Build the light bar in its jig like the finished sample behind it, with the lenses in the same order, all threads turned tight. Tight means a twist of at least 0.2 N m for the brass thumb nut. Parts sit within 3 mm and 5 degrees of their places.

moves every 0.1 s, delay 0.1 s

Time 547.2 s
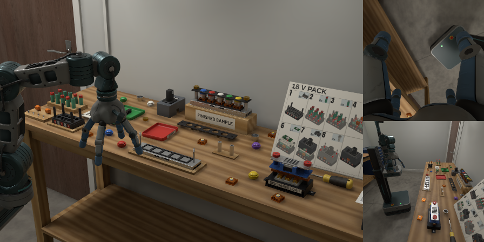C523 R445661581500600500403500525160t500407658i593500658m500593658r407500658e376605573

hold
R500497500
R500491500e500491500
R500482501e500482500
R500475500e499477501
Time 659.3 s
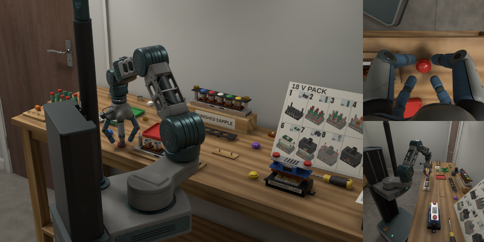C523 R439706686500600500481500598050t500465657i534500657m500534657r466500657e474609633

R500507499t500504499i493500498m500493498r506500498
R500503500t500498502i503500502m500504502r497500502
Rt500498501
Ri505500502
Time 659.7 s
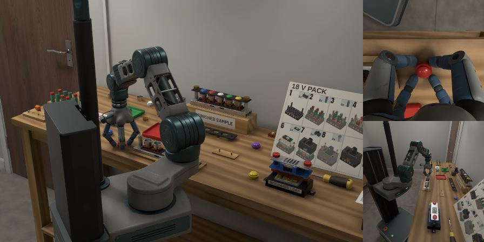C523 R439709686500600500481500598041t500468657i529500656m500529656r470500656e474609633

Rt500505500i497500501m500496501r503500501
Ri495500500m500495500r505500500
Rm500494500
Rt500505500i494500500m500494500r506500500
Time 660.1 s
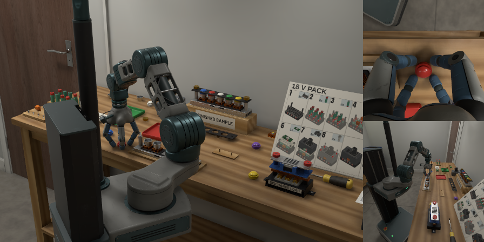C523 R439709686500600500481500598041t500470658i530500658m500530658r470500658e474609633

Rt500505500i495500500m500494500r505500500
Rt500505500i495500500m500494500r505500500
Rt500502499i497500499m500497499r502500499
Rt500505497i492500496m500492496r508500496
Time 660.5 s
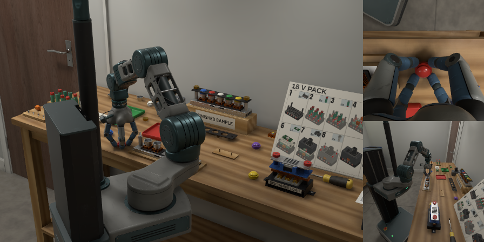C523 R439709686500600500481500598032t500474658i526500658m500525659r474500658e474609633

Rt500508496i487500494m500486493r513500494
Rt500509496i486500494m500485493r514500494
hold
Ri487500494
hold
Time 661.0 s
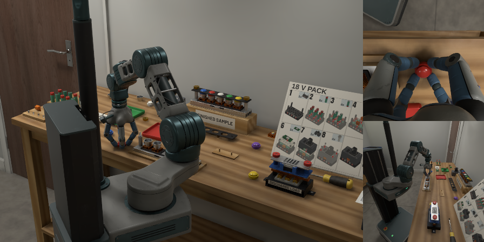C523 R439709686500600500481500598030t500475657i525500657m500524658r475500657e474609633

hold
R500493499
R501486498
R502477494
R505473487
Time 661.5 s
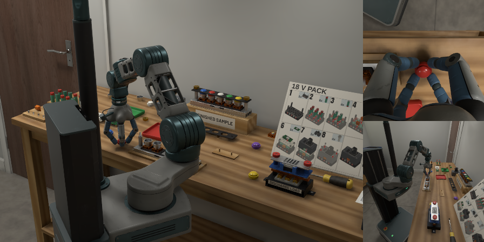C523 R439705686500600500481500598030t500475657i524500657m500524658r475500657e474608632

R509473475
R513476463
R518483457
R523490457
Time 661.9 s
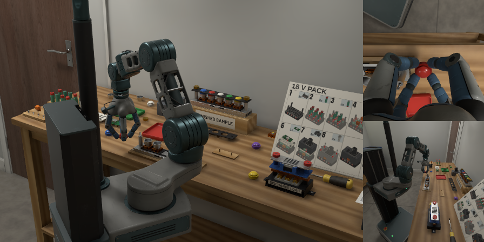C523 R443694674500600500481500598030t500475657i524500657m500524658r475500657e480600622

R531495463
R538498471
R544500485
R546500500
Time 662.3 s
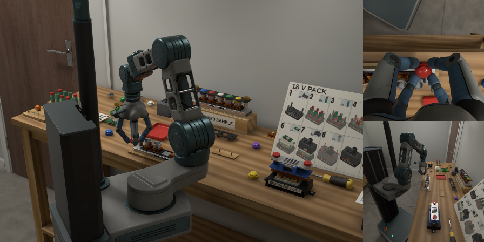C523 R457692659500600500481499598030t500475657i524500657m500524658r475500657e492593608

R541500509
R532500512
R521500510
R513500508
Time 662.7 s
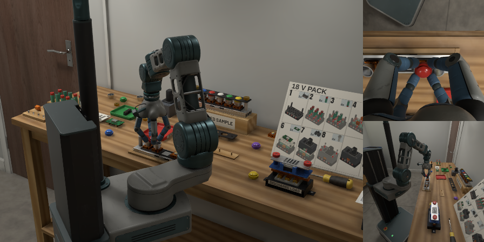C523 R473692663500600500481500598030t500475657i524500657m500524658r475500657e499593605

R507500505
R504500502
hold
hold
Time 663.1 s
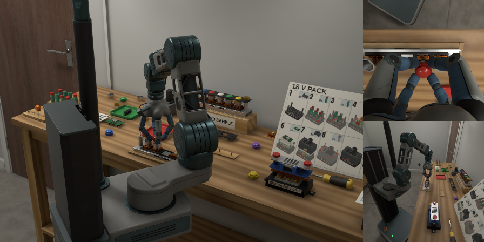C523 R476692665500600500481500598030t500475657i524500657m500524658r475500657e500593606

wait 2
R499501501
R499502501
R500504501
R500505500
